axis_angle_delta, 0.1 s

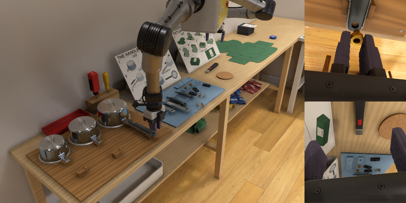R 29 -464 182, 1 14 -99, -100 6 0, 94. L 107 479 74, 0 0 -100, -33 -94 0, 17. Base. Camera -321 1497 865, 34 -79 -51, -93 -37 -4

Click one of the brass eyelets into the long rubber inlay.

right position: 0.0 0.0 0.0
left position: 0.2 0.1 -0.4; gripper: 0.0
base: 0.0 0.0 0.0
